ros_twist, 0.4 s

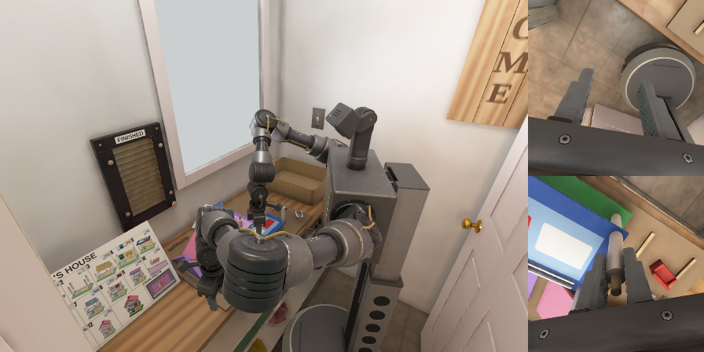R 398 6 195, 0 0 -100, -31 95 0, 17. L 448 369 242, 0 -1 -100, -11 -99 1, 46. Base. Camera 217 827 924, 16 -86 -48, -98 -18 -1

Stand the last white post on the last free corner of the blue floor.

right_twist: {linear: {x: -0.001, y: -0.002, z: -0.003}, angular: {x: 0.00, y: 0.00, z: 0.00}}
right_gripper: {position: 0.029}
left_twist: {linear: {x: 0.000, y: 0.000, z: 0.000}, angular: {x: 0.00, y: 0.00, z: 0.00}}
left_gripper: {position: 0.046}
cmd_vel: {linear: {x: 0.000, y: 0.000}, angular: {z: 0.000}}
